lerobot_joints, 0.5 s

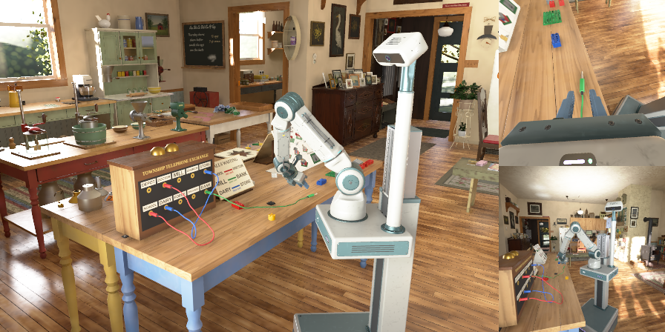R joints 12 37 -41 132 126 -31 141, 185 -381 78, -56 -50 -66, -67 75 0, 28. Torso joints 486. Base. Camera 511 1580 746, -2 -96 -27, -100 3 -1
{"j1.pos": 11.7, "j2.pos": 37.5, "j3.pos": -41.2, "j4.pos": 131.9, "j5.pos": 126.2, "j6.pos": -31.3, "j7.pos": 141.1, "grip.pos": 26, "t1.pos": 486.1, "forward.pos": 0.0, "left.pos": 0.0, "turn_left.pos": 0.0}

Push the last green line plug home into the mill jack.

{"j1.pos": 14.1, "j2.pos": 44.6, "j3.pos": -41.5, "j4.pos": 130.9, "j5.pos": 124.8, "j6.pos": -25.4, "j7.pos": 145.1, "grip.pos": 26, "t1.pos": 486.2, "forward.pos": 0.0, "left.pos": 0.0, "turn_left.pos": 0.0}
